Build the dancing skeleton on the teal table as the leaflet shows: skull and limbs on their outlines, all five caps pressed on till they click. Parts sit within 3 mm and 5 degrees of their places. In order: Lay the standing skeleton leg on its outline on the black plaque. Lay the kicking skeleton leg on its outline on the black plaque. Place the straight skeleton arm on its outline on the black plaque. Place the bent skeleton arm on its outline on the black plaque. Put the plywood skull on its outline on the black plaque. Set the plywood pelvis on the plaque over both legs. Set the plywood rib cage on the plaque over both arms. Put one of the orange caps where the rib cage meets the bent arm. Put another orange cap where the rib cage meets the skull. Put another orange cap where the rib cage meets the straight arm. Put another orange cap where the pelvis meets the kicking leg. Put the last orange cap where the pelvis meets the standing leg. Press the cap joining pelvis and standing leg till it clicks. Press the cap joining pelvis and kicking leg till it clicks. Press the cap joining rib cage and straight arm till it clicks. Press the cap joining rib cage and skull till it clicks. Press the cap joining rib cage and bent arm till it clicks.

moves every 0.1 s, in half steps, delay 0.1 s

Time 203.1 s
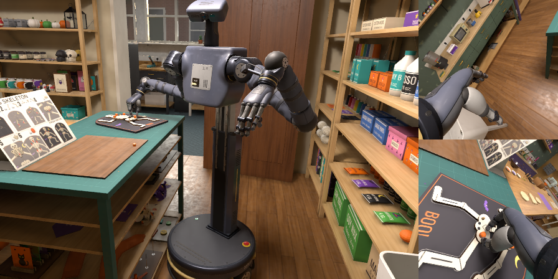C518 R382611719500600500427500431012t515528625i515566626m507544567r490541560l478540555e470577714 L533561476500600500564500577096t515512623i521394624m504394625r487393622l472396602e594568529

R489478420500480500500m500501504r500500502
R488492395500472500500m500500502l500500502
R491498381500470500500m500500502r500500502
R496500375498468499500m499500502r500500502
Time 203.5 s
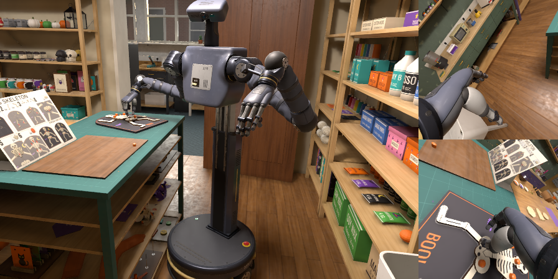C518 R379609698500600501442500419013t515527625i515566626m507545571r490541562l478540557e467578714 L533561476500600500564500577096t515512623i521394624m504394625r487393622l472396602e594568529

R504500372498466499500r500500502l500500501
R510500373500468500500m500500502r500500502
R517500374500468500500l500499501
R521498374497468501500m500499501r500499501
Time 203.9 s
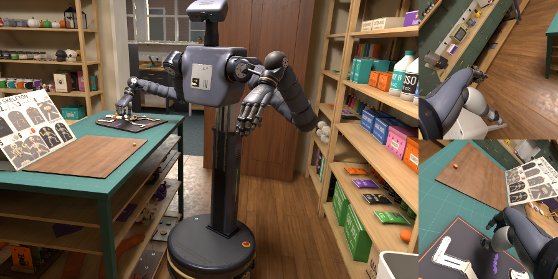C518 R381609673500600501461501408013t515527625i515566626m506544573r490541564l478540558e462580713 L533561476500600500564500577096t515512623i521394624m504394625r487393622l472396602e594568529

R529500376497468501500m500499501r500499501
R535500379498468499500r500499501l501499501
R539500379498470499500
R544500379498470499500r500500501e444520474
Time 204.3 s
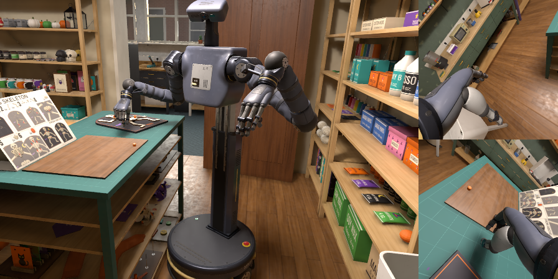C518 R388609646500600501484501401013t515527625i515566626m506544574r490540565l478539559e453583711 L533561476500600500564500577096t515512623i521394624m504394625r487393622l472396602e594568529

R549500381498470499500e440520467
R553498386498470499500e437518466
R552498397498474499500e439518460
R548500410498478499500e447518458
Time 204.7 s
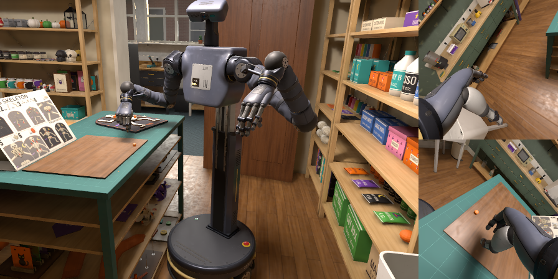C518 R400609617500600501509501400013t515527625i515566626m506543574r490540566l479539560e436588702 L533561476500600500564500577096t515512623i521394624m504394625r487393622l472396602e594568529

R542508427498482499500e462518460
R532518445497486501500e479516467
R523528464497490501500e497514479
R513532479498494499500e508510488
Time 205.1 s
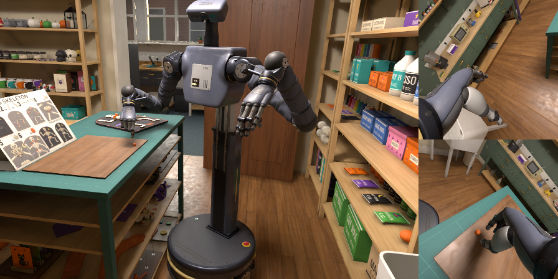C518 R407611605500600500520500402013t515527625i515566626m506543574r490540566l479539560e430590696 L533562475500600500564500577096t515512623i521394624m504394625r487393622l472396602e594568529

R505526494e512506495
R501516498500500500500
R500508500
hold
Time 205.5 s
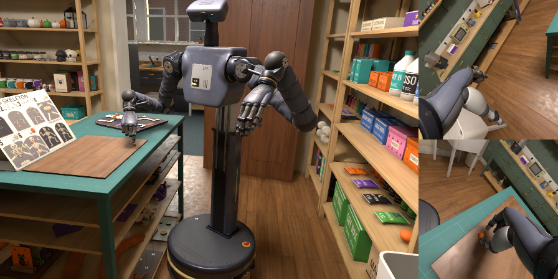C518 R408616604500600500522500402013t515527625i515566626m506543574r490540566l479539560e432592694 L533561476500600500564500577096t515512623i521394624m504394625r487393622l472396602e594568529

hold
R499514502
R499528502
R500528500
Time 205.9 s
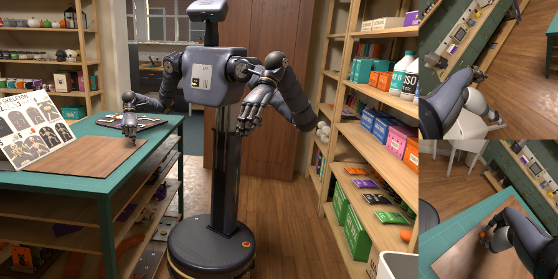C518 R408619604500600500521500402013t515527625i515566626m506543574r490540566l479539560e433592695 L533561476500600500564500577096t515512623i521394624m504394625r487393622l472396602e594568529

R500522500
R500512500
hold
hold
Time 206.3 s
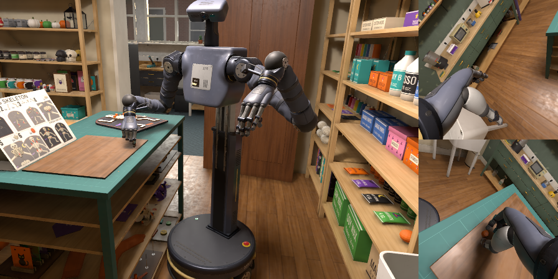C518 R408622604500600500521500402013t515527625i515566626m506543574r490540566l479539560e435593695 L533561476500600500564500577096t515512623i521394624m504394625r487393622l472396602e594568529

Rt500506500i500493500
hold
Ri501492500
Rt500505500i501492499
Rt500502499i501495498
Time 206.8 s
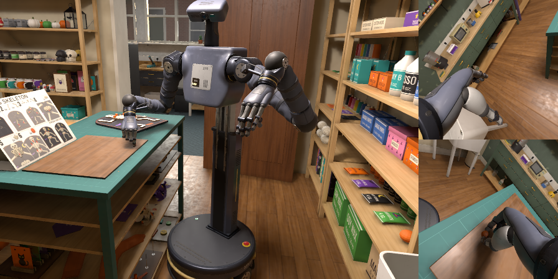C518 R408622604500600500521500402005t515532625i515560627m506543574r490540566l479539560e434593695 L533562476500600500564500577096t515512623i521394624m504394625r487393622l472396602e594568529

Rt500506498i501492497m500500499r500500499l500500499
Rt501511496i502489496m500500497r500500497l501500497
Rt502513496i502489496
R500496500m500500497r500500497
